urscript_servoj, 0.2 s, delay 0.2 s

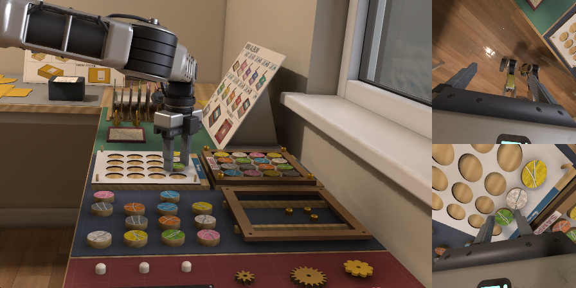R joints 79 28 -94 75 -97 78 -58, 518 -149 31, 0 0 -100, 96 28 0, 45. L joints -25 126 38 128 -60 76 -127, 324 240 249, 0 0 -100, 0 -100 0, 110. Torso joints 364. Base. Camera -91 -1027 384, 61 74 -27, 78 -62 7
servoj([1.3758, 0.4947, -1.6491, 1.3142, -1.6927, 1.3608, -1.0117]) # right
rq_move(150) # right
servoj([-0.4375, 2.1974, 0.6581, 2.2324, -1.0437, 1.3317, -2.2082]) # left
rq_move(0) # left
set_torso([0.364])
set_base([0.000, 0.000, 0.0000])

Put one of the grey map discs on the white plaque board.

servoj([1.4065, 0.5609, -1.6385, 1.4126, -1.6818, 1.3932, -0.9841]) # right
servoj([-0.4378, 2.1992, 0.6590, 2.2323, -1.0429, 1.3314, -2.2073]) # left
